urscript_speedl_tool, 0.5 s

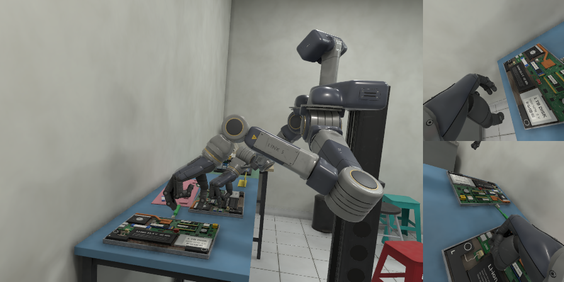R 55 373 1091, -6 98 -17, -86 -14 -48, 0, tips 21 44 80, 17 47 124, 6 43 74, -10 40 66, -22 39 59. L -48 253 728, 0 100 0, 100 0 2, 52, tips 15 -13 124, 24 -80 125, 7 -80 125, -10 -40 66, -22 -39 60. Base. Camera 404, 1 11 99, 100 -7 0

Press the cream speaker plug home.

speedl(in_tool([0.028, -0.066, -0.039, 0.00, 0.00, 0.00]), a=5) # right
rq_move(255) # right
set_thumb([0.000, 0.000, 0.000]) # right
set_index([0.002, -0.003, 0.000]) # right
set_middle([0.000, 0.000, 0.000]) # right
set_ring([0.000, 0.000, 0.000]) # right
set_little([0.000, 0.000, 0.000]) # right
speedl(in_tool([0.000, 0.003, -0.002, 0.00, 0.00, 0.00]), a=5) # left
rq_move(117) # left
set_thumb([0.000, 0.000, 0.000]) # left
set_index([0.000, 0.000, 0.000]) # left
set_middle([0.000, 0.000, 0.000]) # left
set_ring([0.000, 0.000, 0.000]) # left
set_little([0.000, 0.000, 0.000]) # left
set_base([0.000, 0.000, 0.000])
